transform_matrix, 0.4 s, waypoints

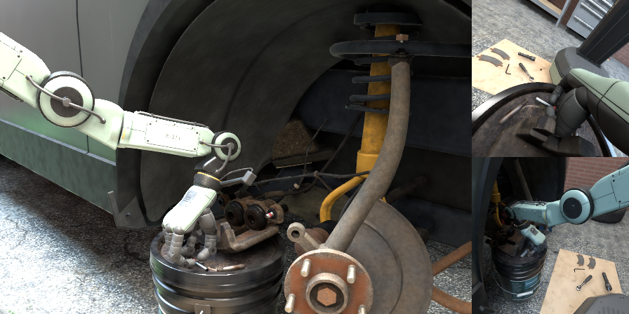R 562 -279 361, 6 -13 -99, -99 8 -7, 0, tips 23 42 129, 24 70 132, 8 52 90, -13 49 80. Camera -8 -1012 833, 66 71 -25, 73 -68 1
matrix: -0.085 -0.995 0.057 0.562 -0.988 0.077 -0.131 -0.279 0.126 -0.068 -0.990 0.361; gripper: 0.000; thumb: 0.023 0.042 0.129; index: 0.024 0.070 0.132; middle: 0.008 0.052 0.090; ring: -0.013 0.049 0.080

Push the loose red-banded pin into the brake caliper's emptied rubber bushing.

matrix: -0.087 -0.994 0.066 0.560 -0.989 0.078 -0.129 -0.280 0.123 -0.076 -0.990 0.361; gripper: 0.007; thumb: 0.023 0.039 0.129; index: 0.023 0.078 0.133; ring: -0.013 0.049 0.079
